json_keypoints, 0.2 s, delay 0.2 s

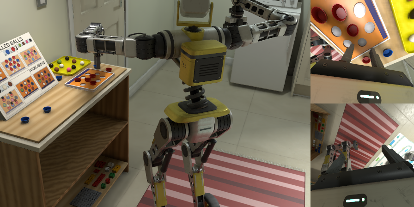R 279 -395 245, 0 0 -100, 0 -100 0, 110. L 524 319 76, 0 0 -100, 100 -3 0, 47. Base. Camera -1310 759 851, 80 -35 -48, -38 -92 4
{"right": {"points": [278.7, -394.6, 364.6, 278.7, -329.6, 244.6, 278.7, -459.6, 244.6]}, "left": {"points": [523.5, 318.6, 196.4, 557.0, 317.6, 76.4, 490.0, 319.8, 76.4]}, "base": [0.0, 0.0, 0.000]}

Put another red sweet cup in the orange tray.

{"right": {"points": [278.7, -394.7, 364.5, 278.7, -329.7, 244.5, 278.7, -459.7, 244.5]}, "left": {"points": [555.3, 252.8, 184.5, 589.4, 253.0, 64.6, 522.4, 251.8, 64.3]}}
